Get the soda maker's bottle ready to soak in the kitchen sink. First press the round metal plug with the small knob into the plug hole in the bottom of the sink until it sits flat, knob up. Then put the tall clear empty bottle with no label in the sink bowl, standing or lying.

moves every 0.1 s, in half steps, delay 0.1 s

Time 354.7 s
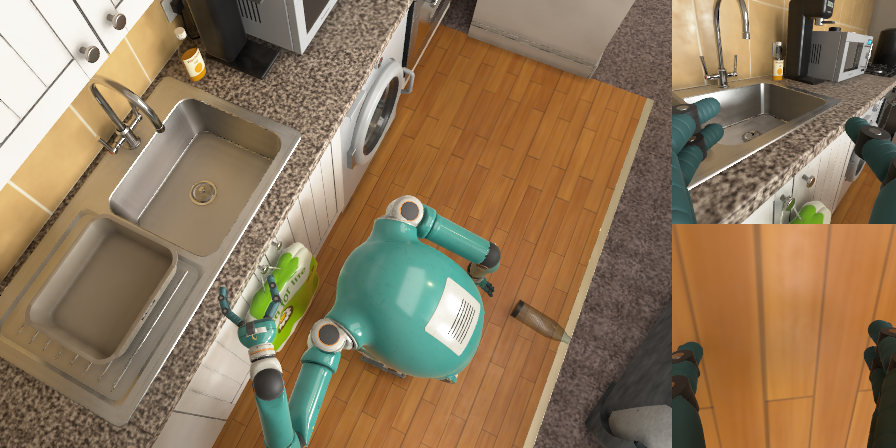C568 R630999404516599498591485461126t500425646i512574647m488574647e614936395 L439818336474500597597500526099t500559646i512442646m488442647e458883245

R479504513503500503500
R481504512503500503500
R482504511502500504500
R485502510502500504500
R492502506
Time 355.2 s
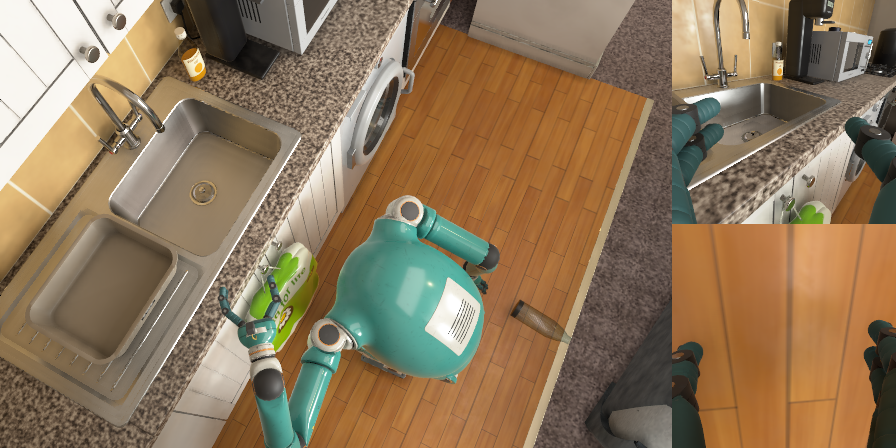C568 R624999408512599500591489460126t500425646i512574647m488574647e613937395 L439818336474500597597500526099t500559646i512442646m488442647e458883245

hold
hold
hold
R503480497499498499500
R507458496497494497500e506466476
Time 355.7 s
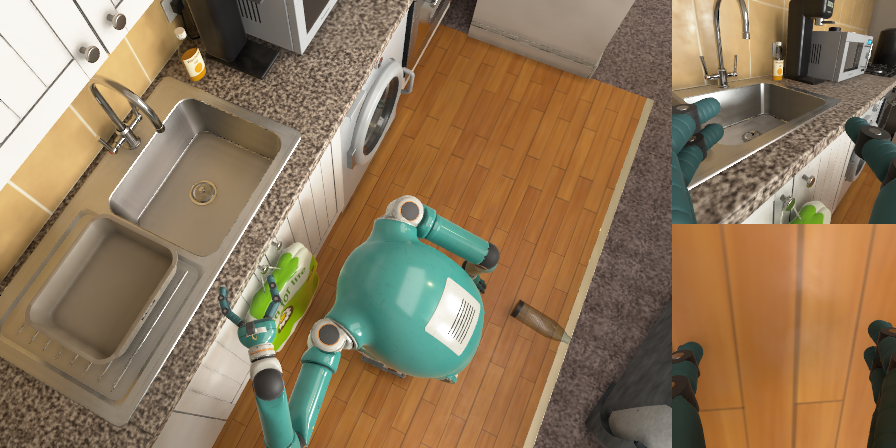C568 R624999408512599500591489461126t500425646i512574647m488574647e614936395 L439817336474500597597500526099t500559646i512442646m488442647e458883245

R514438494494488495500e507446466
R522426488490484493500e513436477
R536434482487478491500e518440498
R549452477484474488500e516456509
R556468475483474486500e515470519
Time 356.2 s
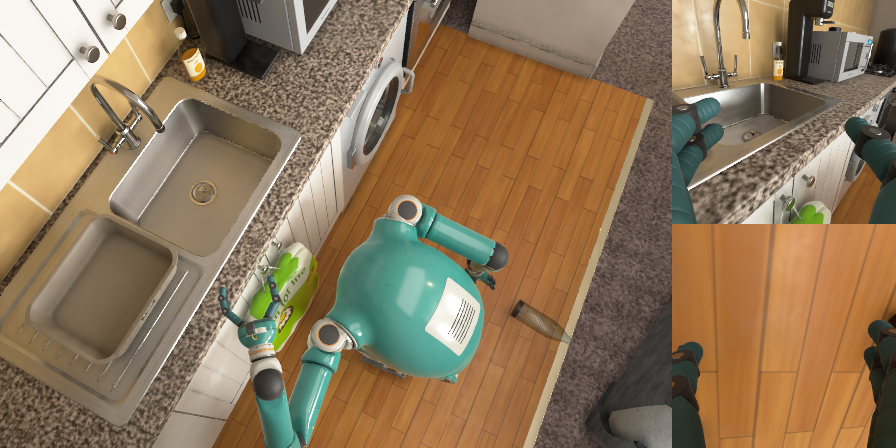C568 R632999404521598493595478479126t500425646i512574647m488574647e617921390 L439818336474500597597500526099t500559646i512442646m488442647e458883245

R559478475484474488500
R557484477484474488500
R549488480485476489500
R536492485490484490500
R524494489494490495500
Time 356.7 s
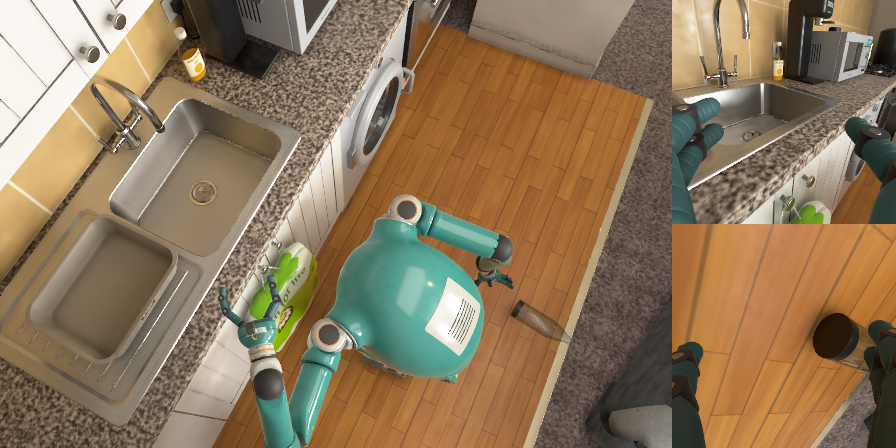C568 R646999398533593486594467504126t500425646i512574647m488574647e619918395 L439818336474500597597500526099t500559646i512442646m488442647e458883245

R511498494497494497500
R504500498499498499500
hold
hold
R503500497497496500500t500509500i500492500m500491500
R508502494492490500500t500512500i500488500m500488500
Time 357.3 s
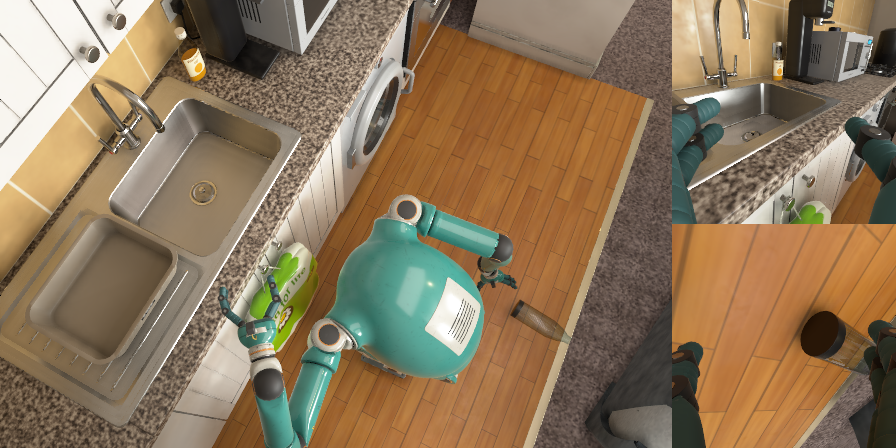C568 R648999397535593486594466507126t500425646i512574647m488574647e620918396 L439818336474500597597500526099t500559646i512442646m488442647e458883245

R514502491486482500500
R518504489482478499500t500504500i500501499m500502499
R522504485480476498500t500506502i500496501m500496501
R522504485479474499500t500500499i500497500m500497500
R523504484479474499500t500501499i500496499m500497499
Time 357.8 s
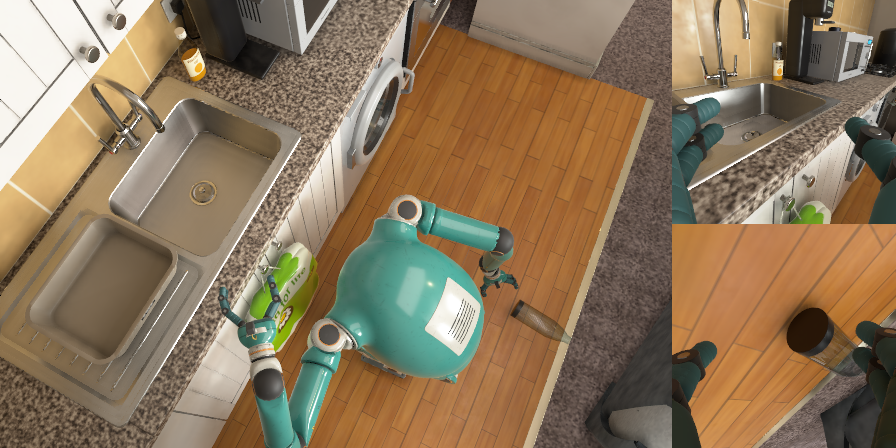C568 R653999393539590478590468530109t500438647i512563647m488564648e622920404 L439818336474500597597500526099t500559646i512442646m488442647e458883245

R524504486479474499500t500500499i500498499m500498499
R522504485477472501500t500507501i500496501m500496501
R523504484477472501500t500501500i500501500m500499500
R523504484479474499500t500505501i500495501m500495501
R522504485477474498500t500497499i500502499m500501499
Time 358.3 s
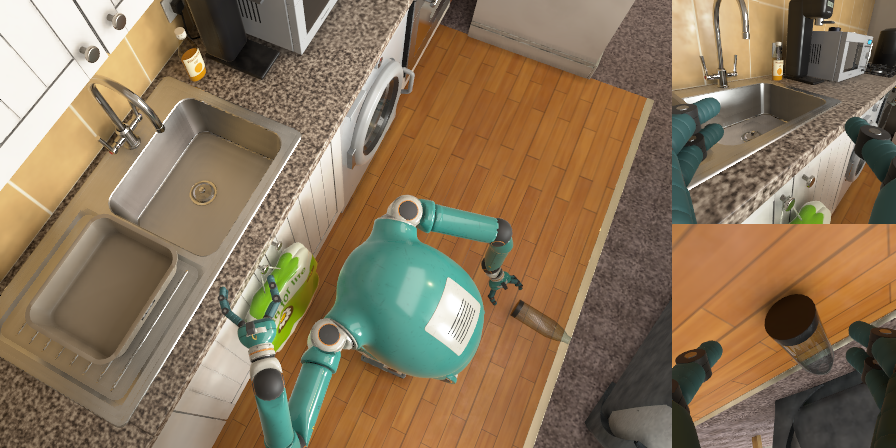C568 R659999389545585471578478558101t500441646i512559647m488559647e622925413 L439818336474500597597500526099t500559646i512442646m488442647e458883245

R522504485477474498500t500498499
R523504484479474499500
R523506484479474499500
R525512485479474499500m500501500
R523520484482476499500
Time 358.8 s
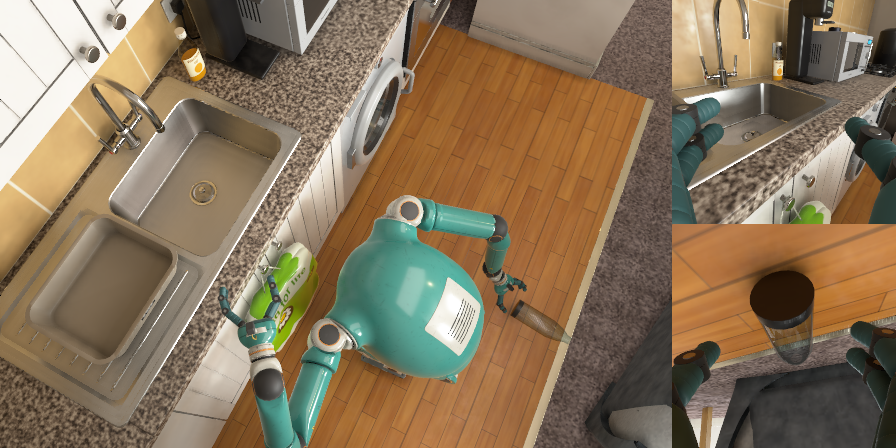C568 R666999384554578467561492579104t500439645i512560646m488559647e620932418 L439818336474500597597500526099t500559646i512442646m488442647e458883245

R521528484484482499500
R517532488490488499500
R511530494
R505516494
R501506499500500500500
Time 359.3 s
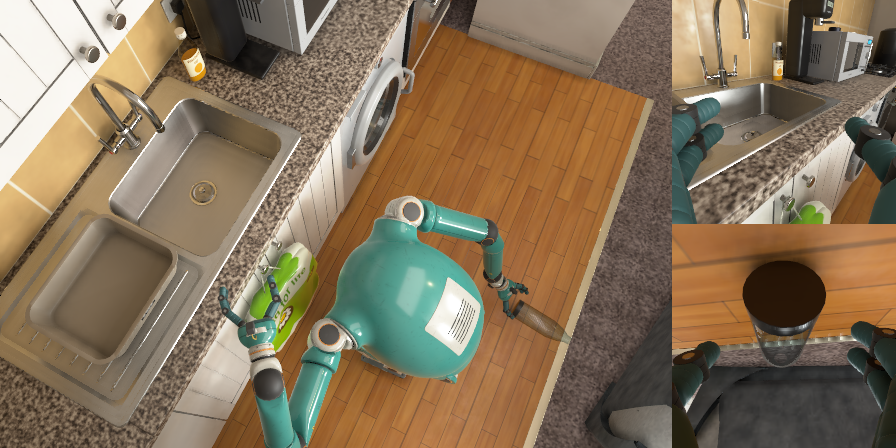C568 R671999381558574466550500586104t500439645i512560646m488560647e615943418 L439818336474500597597500526099t500559646i512442646m488442647e458883245

hold
hold
R507512496
R514524491
R515532490
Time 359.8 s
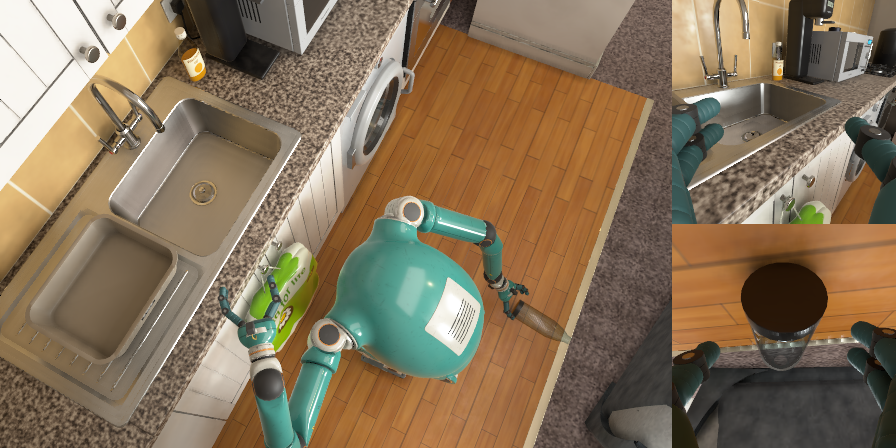C568 R672999380558574466550500586104t500439645i512560646m488560647e612948417 L439818336474500597597500526099t500559646i512442646m488442647e458883245

R518530489t500505500i500495500m500496500
R515526492m500495500
R512522492t500503500i500499500m500499500
R508516497t500504501i500497501m500497501
R503508503500498500500t500498500i500498500m500499500
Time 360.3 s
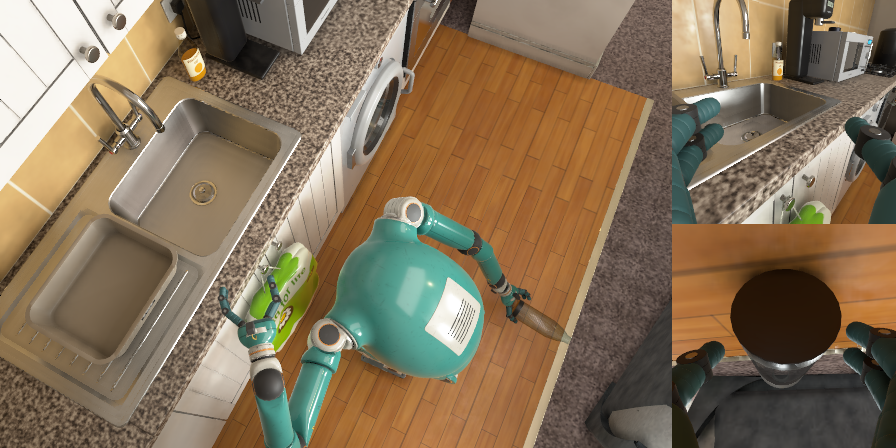C568 R676999378558574466550500586097t500443645i512557646m488557647e601962414 L439818336474500597597500526099t500559646i512442646m488442647e458883245

R501502501t500503501i500493501m500494501
Rt500509501i500490501m500491501
Rt500505500i500495500m500495500
Rt500509499i500489499m500491499
Rt500506499i500490499m500491499
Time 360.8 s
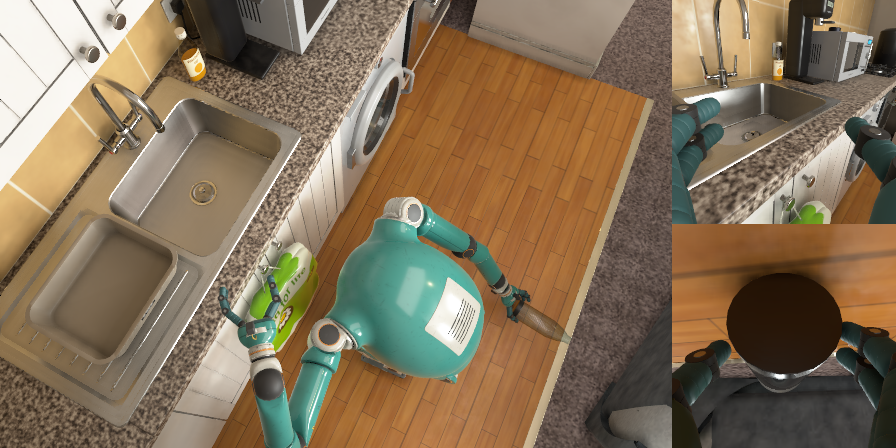C568 R676999378558574466550500587082t500449646i512548647m488549648e601962414 L439818336474500597597500526099t500559646i512442646m488442647e458883245

Rt500507499m500490499
Rt500494500i500501500m500495500
Rt500497500i500499500m500499500
Rt500503500i500496500m500498500
Rt500512500i500490500m500493500
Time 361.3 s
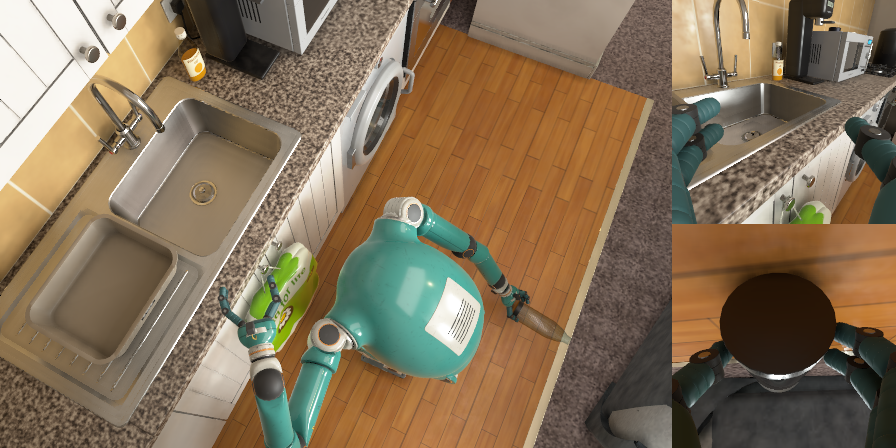C568 R676999378558574466550500587076t500449646i512544646m488541647e601962414 L439818336474500597597500526099t500559646i512442646m488442647e458883245

Rt500517499i500487499m500489499
Rt500514499
Rt500515499i500484499m500492499
Ri500484498m500492499
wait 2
R490500507
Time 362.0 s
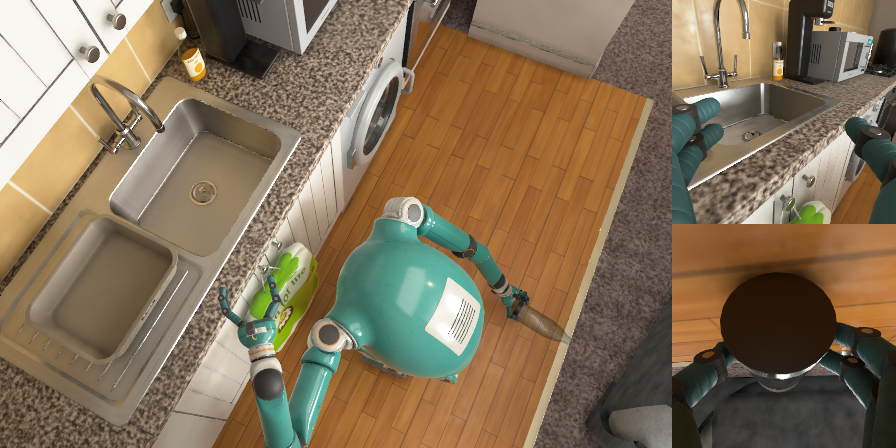C568 R676999378558574466550500587068t500454645i512542647m488535646e601962414 L439818336474500597597500526099t500559646i512442646m488442647e458883245

R479500513
R470500521
R463500525
R460500528
R461500527
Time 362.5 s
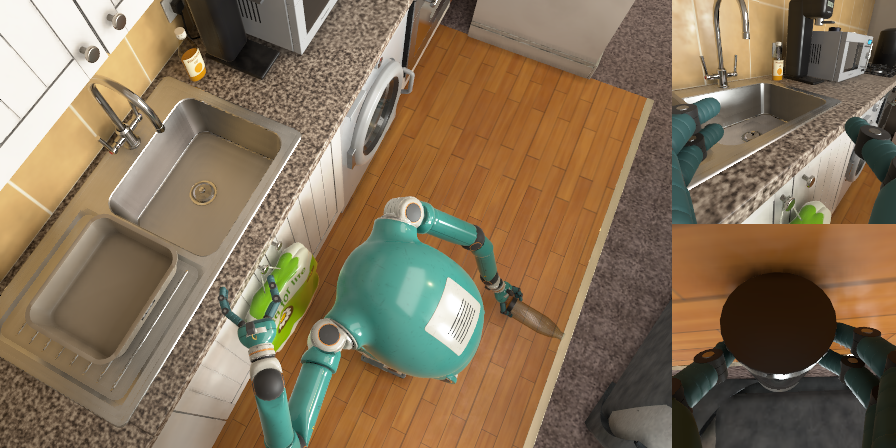C568 R668999384558574467550500587068t500454645i512542647m488535646e608954420 L439818336474500597597500526099t500559646i512442646m488442647e458883245

R461500527
R460498528e510486534
R458498527
R460500525
R461500527
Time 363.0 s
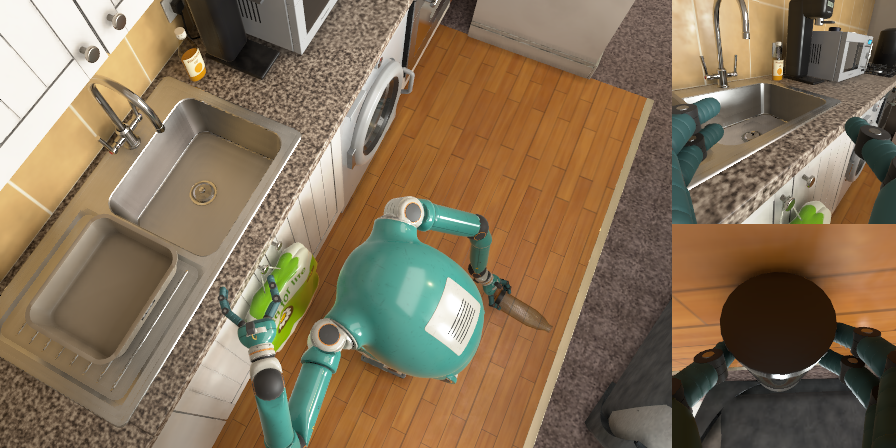C568 R657999392558574467550500587068t500454645i512542647m488535646e611950428 L439818336474500597597500526099t500559646i512442646m488442647e458883245

R460500528
R463500525
R466500525
R471500519
R478500515
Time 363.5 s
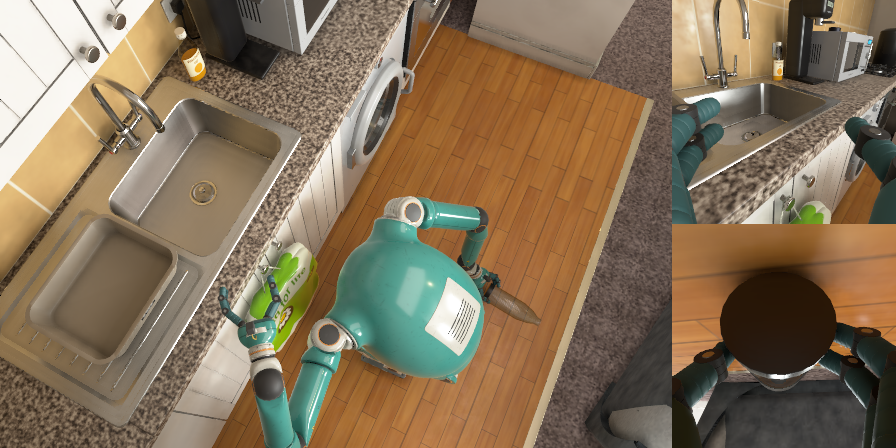C568 R647999399558574467550500587068t500454645i512542647m488535646e611949434 L439818336474500597597500526099t500559646i512442646m488442647e458883245

R488500508
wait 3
Rt500508500i500491500m500496500
Rt500501500i500499500m500499500
Rt500499500i500501500m500501500
Rt500497500i500503500m500503500
Rt500497500i500504500m500504500
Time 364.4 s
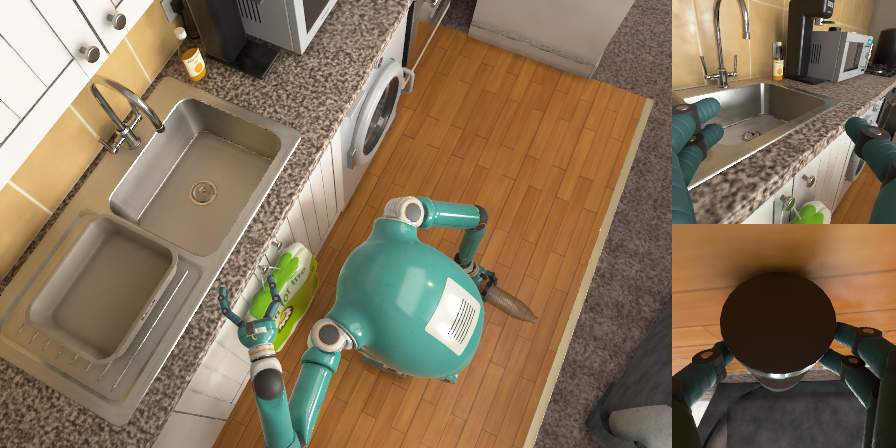C568 R646999400558574467550500587071t500452646i512544647m488536647e610949435 L439818336474500597597500526099t500559646i512442646m488442647e458883245

Rt500493500i500507500m500511500
Rt500491500i500510500m500518500
Rt500494500
Rt500498500
hold
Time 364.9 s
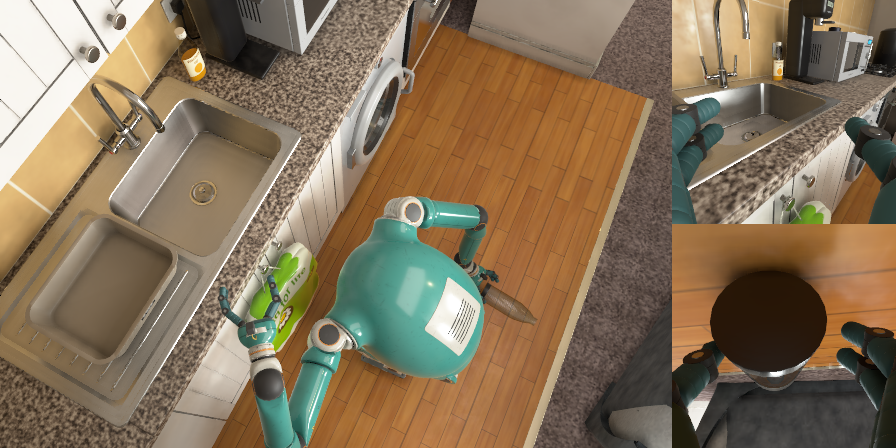C568 R646999400558574467550500587093t500444646i512554647m488554647e610949435 L439818336474500597597500526099t500559646i512442646m488442647e458883245

hold
hold
R507502496500502503500t500496500i500503500m500503500
R519504485504504507500
R530506476508504512500t500497500
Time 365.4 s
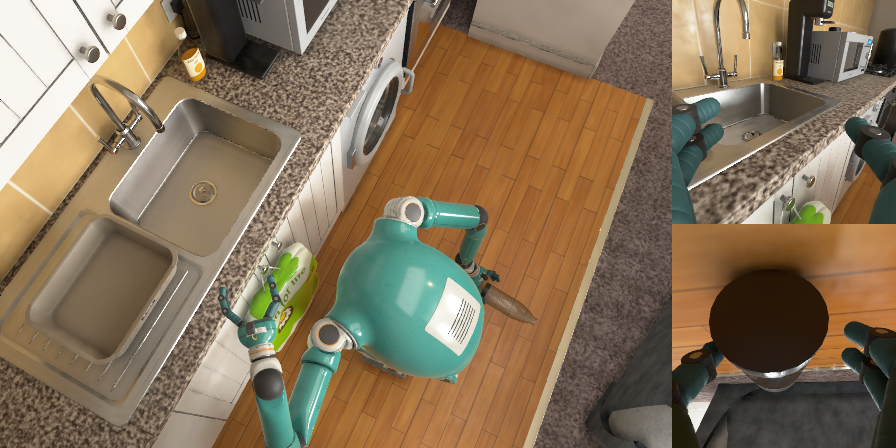C568 R648999398556576467551500586098t500442646i512556647m488557647e611948433 L439818336474500597597500526099t500559646i512442646m488442647e458883245

R537510472510506515500
R543512472512506517500
R543512469511506518500
R539508470511506518500
R532506475509504514500e496508458
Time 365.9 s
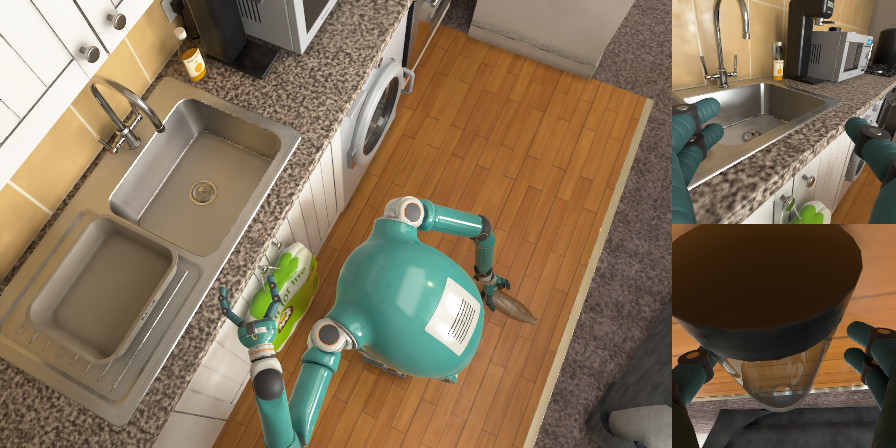C568 R658999390541587472556500583099t500441646i512557647m488557647e612949423 L439818336474500597597500526099t500559646i512442646m488442647e458883245

R523504484506502508500e493510469
hold
R503502500501500501500
hold
hold
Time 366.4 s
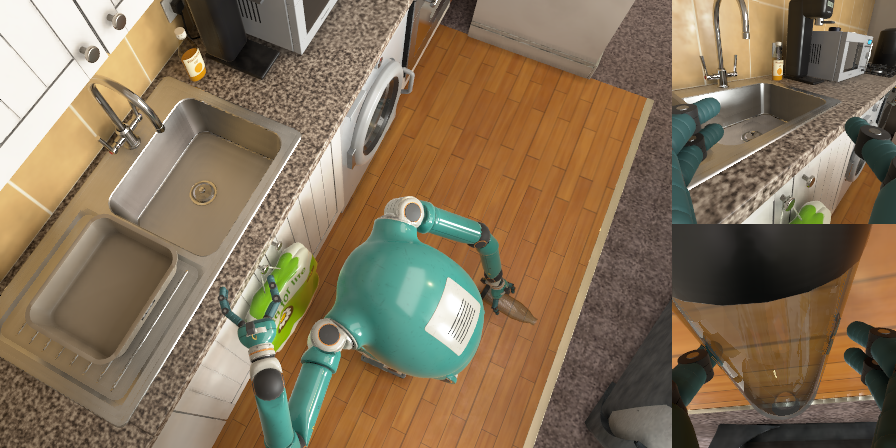C568 R661999388537589474557500582099t500441646i512557647m488557647e611950419 L439818336474500597597500526099t500559646i512442646m488442647e458883245

R496500496t500504500m500499500
R494500492t500509500i500496500m500495500
Rt500509500i500493500m500493500
Rt500510500i500489500m500488500
Ri500489500m500488500
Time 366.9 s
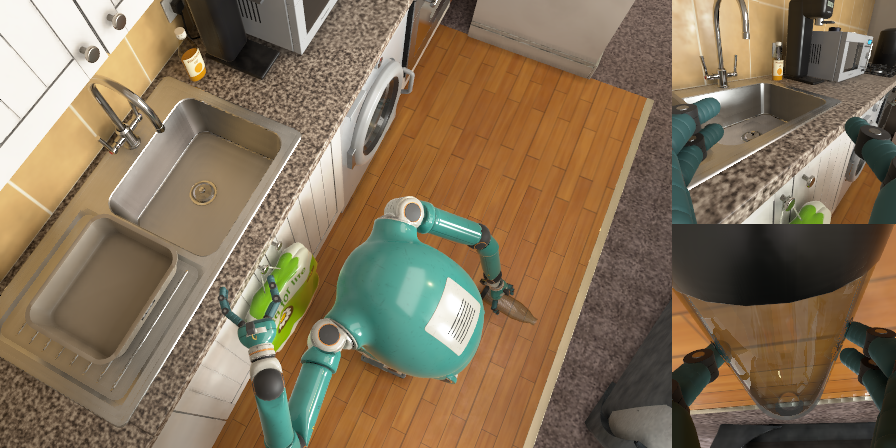C568 R660999387537589474557500582084t500450646i512551647m488551647e611950418 L439818336474500597597500526099t500559646i512442646m488442647e458883245

Rt500505500i500489500m500488500
Rt500497500i500498500m500498500
Rt500505500i500495500m500494500
Rt500515499i500491499m500489499
Rt500518499i500488499m500488499
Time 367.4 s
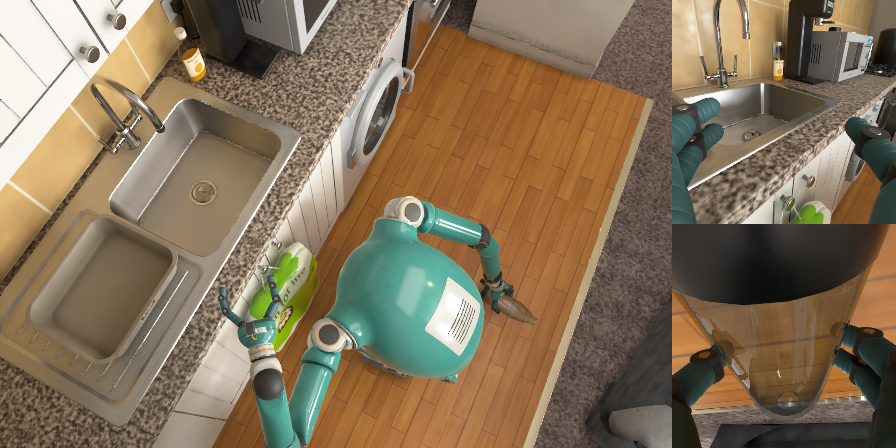C568 R660999387537589474557500582075t500452646i512544647m488544647e611950418 L439818336474500597597500526099t500559646i512442646m488442647e458883245

Rt500522497i500483498m500482498
Ri500483498
hold
Ri500482498m500481498
hold
R500496500 L500498500
R500490500e505488494 L500492500e496492502
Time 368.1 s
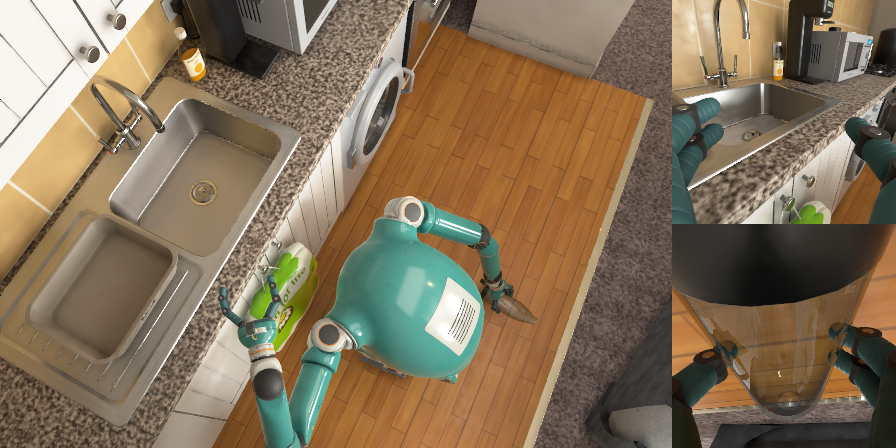C568 R660999387537589474557500582073t500454645i512543647m488544647e611950418 L439817336474500597597500526099t500559646i512442646m488442647e458883245

R501484499e505482494 L500486500e496486502
R500480497e508476494 L501478499e496480502
R499474501e513466495 L501472499e497474503
R499464501e515458495 L500466500e497466503
R500458500e517452494 L501458499e499460501
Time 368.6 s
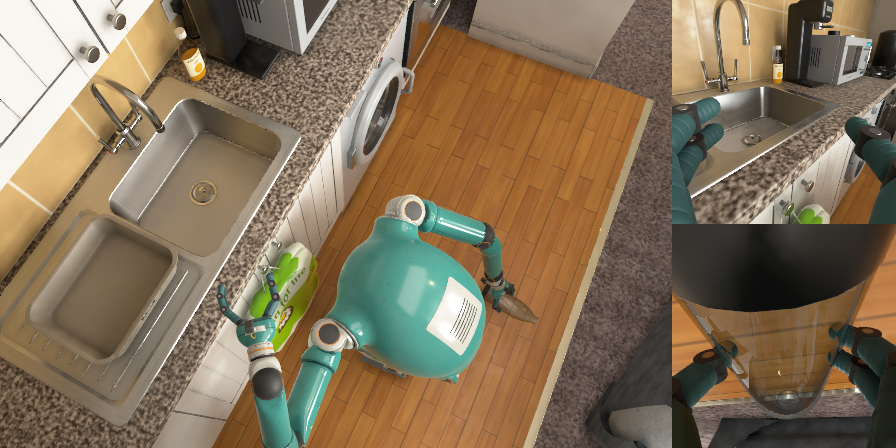C568 R660999387537589474557500582073t500454645i512543647m488544647e614941416 L439811336474500597597500526099t500559646i512442646m488442647e457877245

R499456501e518448492 L504452498e497454503
R499452501e519444491 L503450500e493454504
R499458501e514452494 L500456500e500456500
R500460500e511456494 L501460499e507458496
R497460500501500501500e513454495 L503456500e508456494
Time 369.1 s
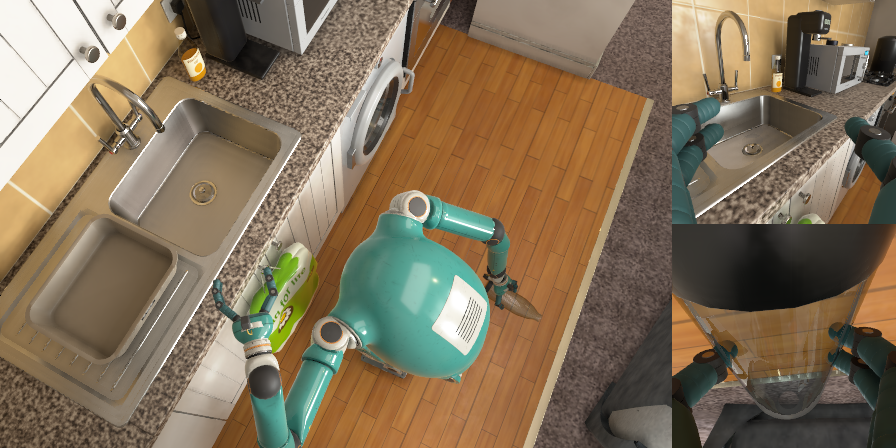C568 R660999387537589474557500582073t500454645i512543647m488544647e619928414 L440798336474500597597500526099t500559646i512442646m488442647e457864245

R499458499e513454495 L503456500e511454494
R500460500e511456497 L500460500e512456492
R500460500e513456495 L500458500e512456492
R500462500e510458495 L500460500501500501500e511458494
R499460501e511456497 L501460499e511458494
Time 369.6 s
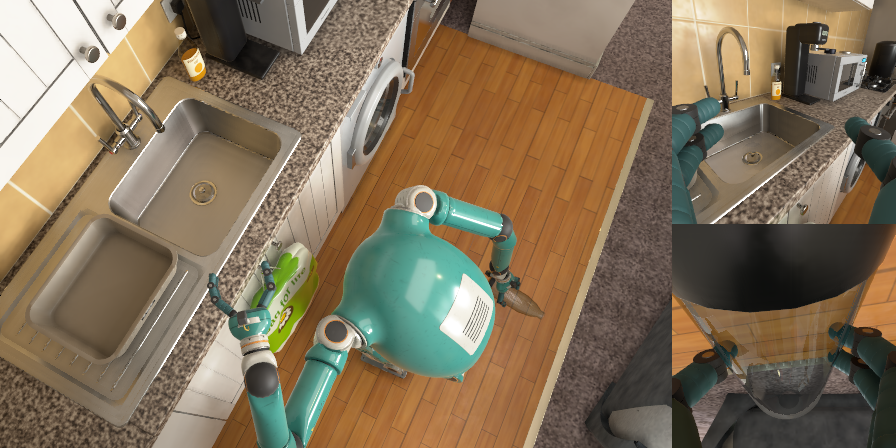C568 R660999387537590475557500582073t500454645i512543647m488544647e622915413 L440786336474500597597500526099t500559646i512442646m488442647e459852244

R499460501e511456497 L501460499e512456492
R500462500e508460497 L500462500e517454491
R500460500e510456495 L500460500e517452491
R500456500e513452495 L500458500e513452495
R499460499e510458498 L497462500e511456494
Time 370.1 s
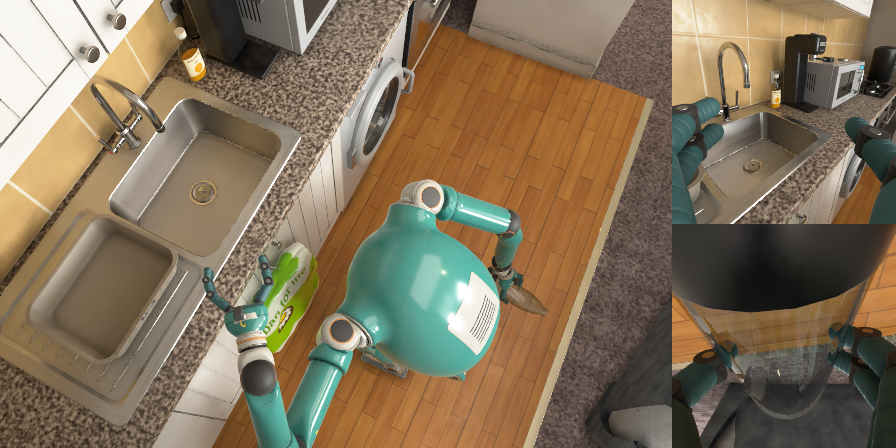C568 R659999387537589475557500582073t500454645i512543647m488544647e625903412 L441774335474499597597501526099t500559646i512442646m488442647e463839242

R500460500e510458498 L499462501e511454494
R500460500e510458498 L500460500e513454495
R500460500e510458498 L499462499e510456495
R500458500e510456498 L499458499e507454498
R500456500e510456498 L499458501e507454498
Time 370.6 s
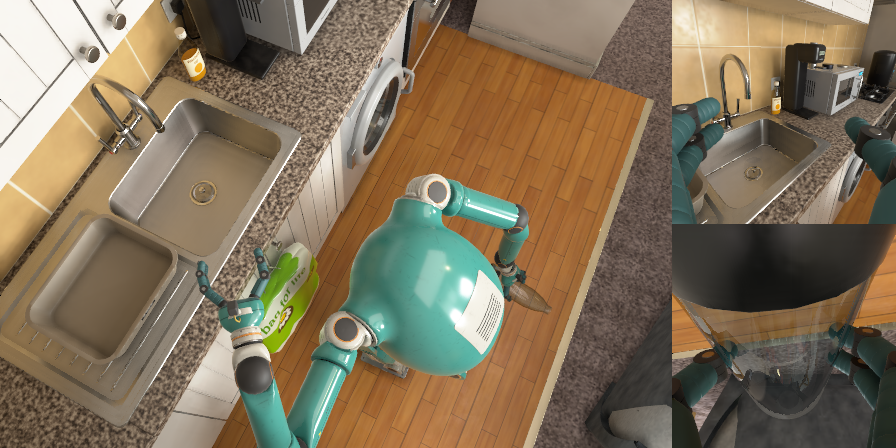C568 R659999387537590475557500582073t500454645i512543647m488544647e627891411 L440763335474499597597501526099t500559646i512442646m488442647e466827241

R500460500e508458500 L499462501e508456497
R501462499e507460498 L500464500e510458495
R500458500e510458498 L500460500e507456498
R500458500e510458498 L499460501e504456498
R500458500e508458500 L499460501e503456500
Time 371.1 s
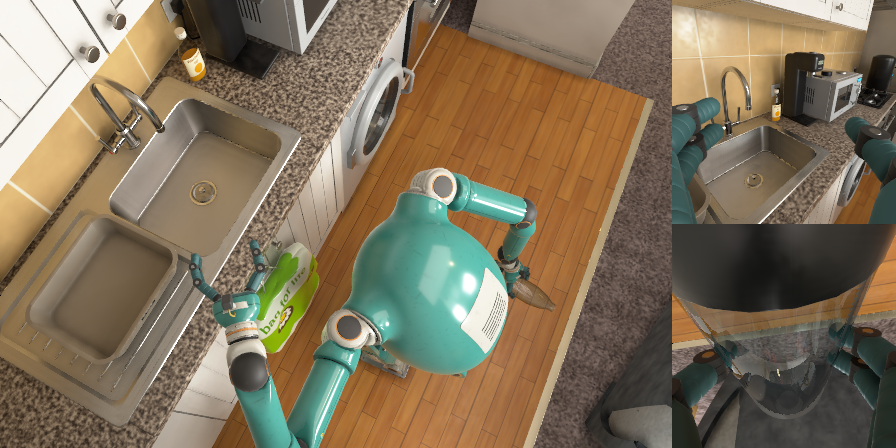C568 R659999388537590475557500582073t500454645i512543647m488544647e630880411 L440752336474499597597501526099t500559646i512442646m488442647e467815240

R500456500e508456500 L500458500e503456500
R500458500e508456500 L499458499e504456498
R500458500e508458500 L499458499e504456498
R500458500e508458500 L500460500e504456498
R499460501e507460501 L500460500e507456498
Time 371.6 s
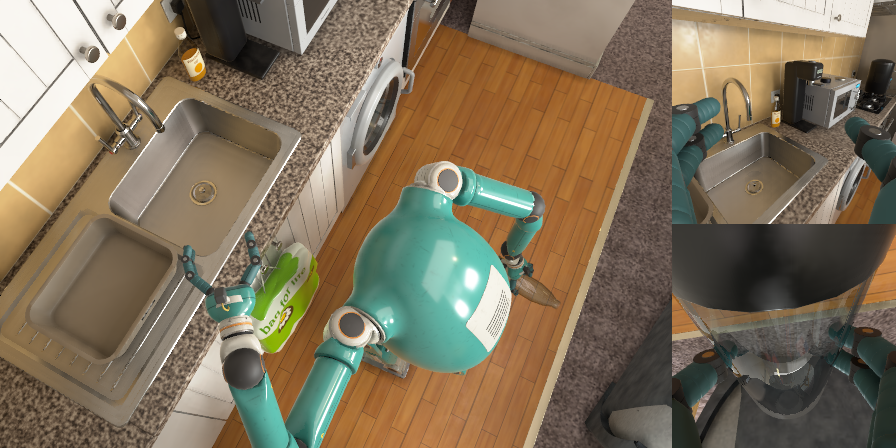C568 R659994387537590475557500582073t500454645i512543647m488544647e632868410 L440741336474499597597501526099t500559646i512442646m488442647e468803240

R499462501e507462501 L500462500e507456498
R500460500e507460501 L500460500e504456498
R500456500e508456500 L500456500e504454498
R500456500e508456500 L500456500e507452498
R500458500e507458501 L500460500e508454497
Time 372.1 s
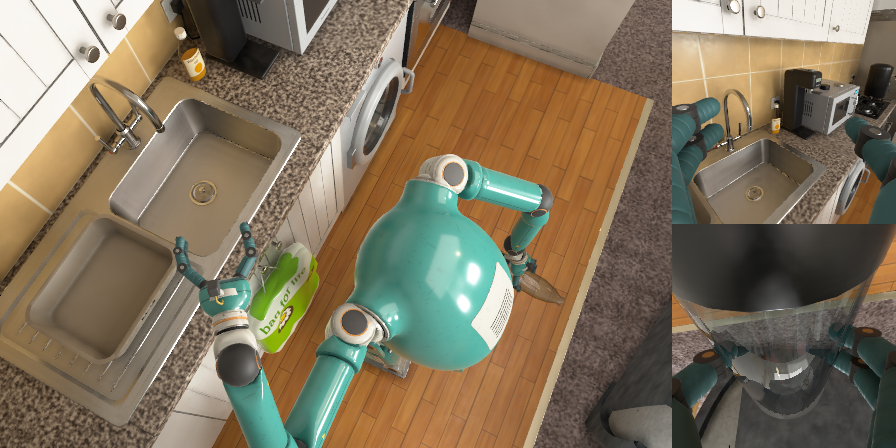C568 R659983388537590475557500582073t500454645i512543647m488544647e634856410 L440729336474499597597501526099t500559646i512442646m488442647e470791239

R499458499e507458501 L500460500e511452497
R501458499e507458501 L500460500e514452494
R503462500e506464500 L499464499e521450492
R503470500e504470501 L499472501e527452489
R503476497499500499500e503476503 L496480502499498499500e519464491
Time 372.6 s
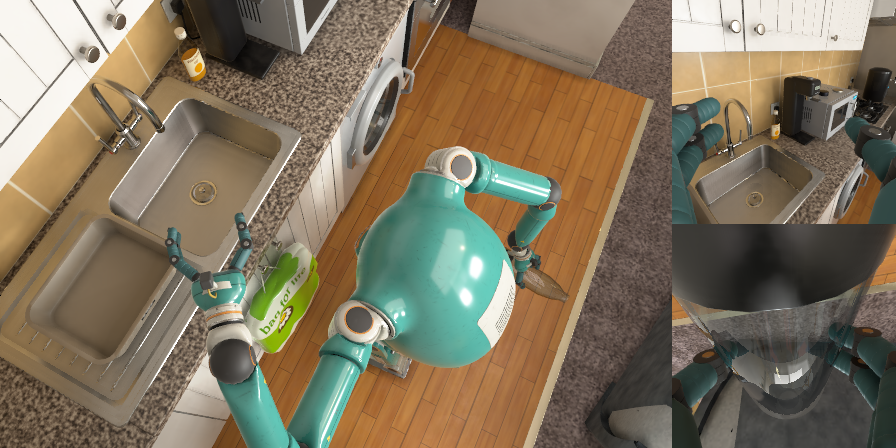C568 R659973388537590475557500582073t500454645i512543647m488544647e636846410 L440719336474499597597501526099t500559646i512442646m488442647e475777237

R503480497e503484503 L497486500e511476497
R504486498e503488503 L497494500e504490498
Re503494503 L497498500e500496500
R500498500 L500498500e501498501
Le501498501
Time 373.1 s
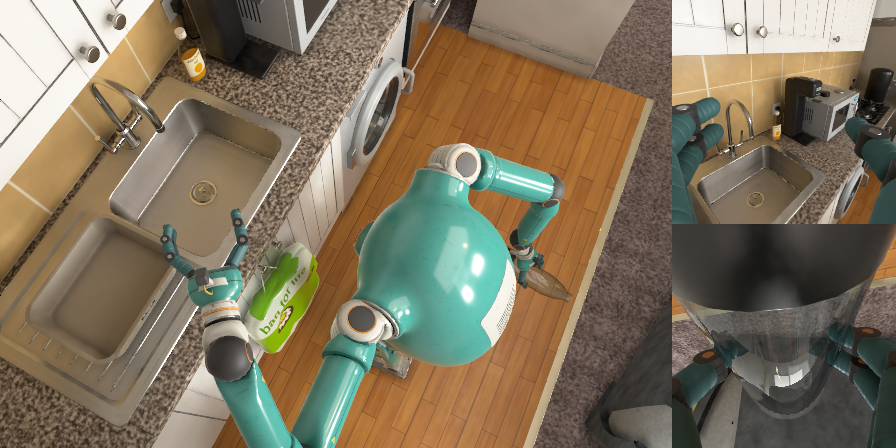C568 R660970387537589474557500582073t500454645i512543647m488544647e637843411 L439718336474500596596500526099t500559646i512442646m488442647e476774236

hold
hold
R486494515501506501500
R470488529504510504500
R452484546509516508500
